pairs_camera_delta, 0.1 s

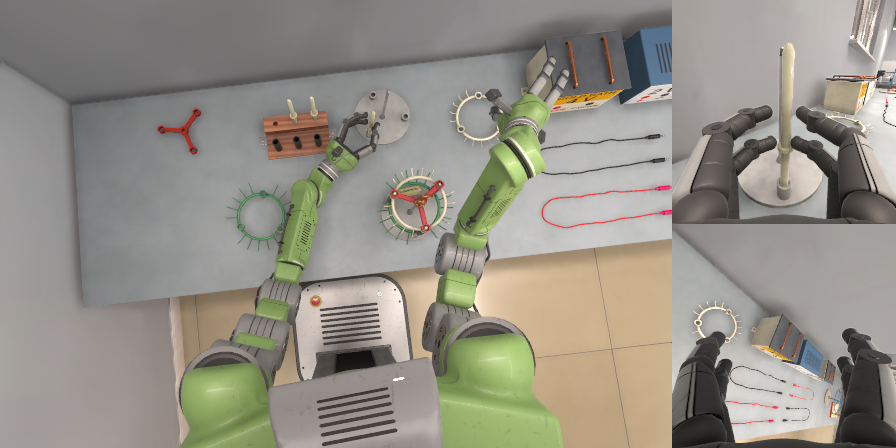R 395 -269 975, 35 -64 69, 51 -48 -71, 126, tips 18 -74 147, 18 74 147, -18 74 147, -18 -74 147. L 91 -269 1268, 66 -75 -1, 75 66 -8, 25, tips 18 20 147, 18 -21 147, -18 -16 140, -18 16 141. Base. Camera 1345, -2 -11 -99

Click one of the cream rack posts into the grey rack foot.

R: position x=+0 y=+0 z=+0 rotation rx=+0.1 ry=+0.0 rz=+0.0 index index_x=+0 index_y=+0 index_z=+0 middle middle_x=+0 middle_y=+0 middle_z=+0 ring ring_x=+0 ring_y=+0 ring_z=+0 | L: position x=+0 y=+1 z=+2 rotation rx=+0.0 ry=-0.1 rz=+0.0 thumb thumb_x=+0 thumb_y=+0 thumb_z=+0 index index_x=+0 index_y=+0 index_z=+0 middle middle_x=+0 middle_y=-9 middle_z=+1 ring ring_x=+0 ring_y=+11 ring_z=+0 | base forward=+0 left=+0 turn_left=+0.0
